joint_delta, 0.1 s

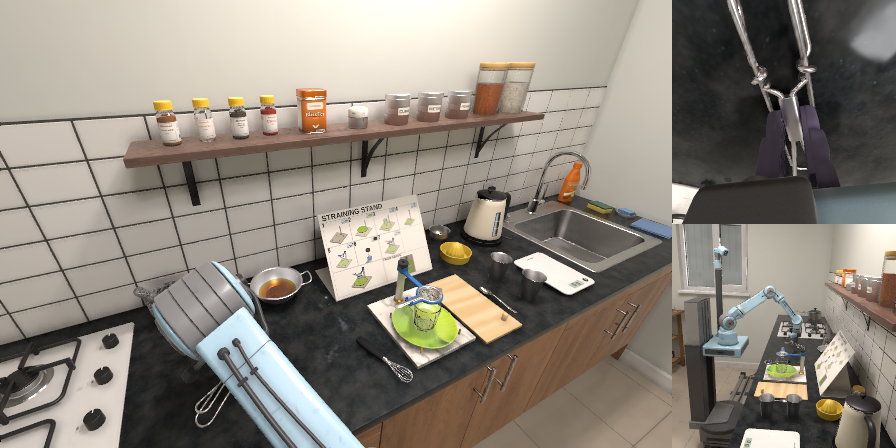R joints -32 52 -23 92 15 48 30, 599 170 35, 0 0 -100, -72 -70 0, 13. Torso joints 576. Base. Camera 22 145 731, 79 -38 -48, -43 -90 0

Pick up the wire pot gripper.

R510490505492490530488487 B500500500
